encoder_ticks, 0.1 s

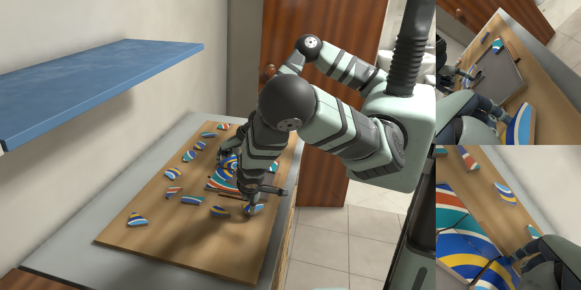R joints 119 0 46 100 40 15 -5, 522 13 40, 0 0 -100, 97 23 -1, 39, tips 13 5 104, 12 75 105, 6 38 53, -8 36 47. L joints 146 45 -2 136 -2 -3 -96, 351 199 40, 0 0 -100, -41 91 0, 23, tips 13 -14 104, 12 -64 105, 5 -37 55, -8 -34 50. Torso joints 720. Base. Camera 67 920 639, 43 -78 -46, -88 -48 0
3399,2046,2574,3187,2499,2222,1990,39,13,5,104,12,75,105,6,38,53,-8,36,47,3711,2563,2026,3595,2026,2011,958,23,13,-14,104,12,-64,105,5,-37,55,-8,-34,50,720,0,0,2048

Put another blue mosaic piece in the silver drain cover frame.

3399,2046,2574,3187,2499,2222,1990,24,14,20,104,14,60,105,6,38,52,-8,36,47,3744,2558,2018,3602,2033,1994,972,9,14,-29,101,14,-49,102,5,-37,54,-8,-35,48,720,0,0,2048
